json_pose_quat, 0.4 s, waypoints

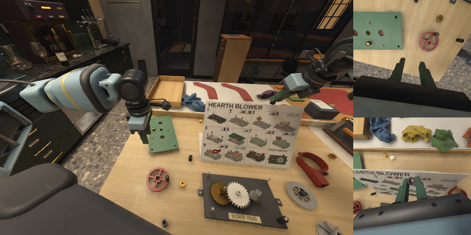R 700 -194 314, 42 23 -88, 50 -87 1, 17. L 418 244 212, 0 0 -100, -94 -33 0, 36. Base. Camera 184 31 561, 71 27 -65, 36 -93 0
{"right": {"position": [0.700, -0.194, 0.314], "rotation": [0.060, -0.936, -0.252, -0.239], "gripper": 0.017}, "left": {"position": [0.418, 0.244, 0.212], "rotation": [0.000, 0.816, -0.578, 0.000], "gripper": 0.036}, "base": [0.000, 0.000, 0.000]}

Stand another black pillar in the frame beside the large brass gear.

{"right": {"position": [0.621, -0.217, 0.271], "rotation": [0.062, -0.936, -0.253, -0.237], "gripper": 0.000}, "left": {"position": [0.454, 0.176, 0.154], "rotation": [-0.002, 0.891, -0.454, 0.001]}}
